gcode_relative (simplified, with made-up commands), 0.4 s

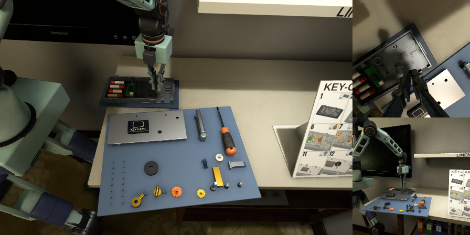R 368 280 89, 2 0 -100, 99 -13 2, 6. Base. Camera 506 -229 613, -7 59 -81, 99 16 3

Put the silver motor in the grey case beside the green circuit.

G91 G1 X-69.1 Y53.6 Z-4.1 A-0.3 B-0.1 C5.4 S3.9
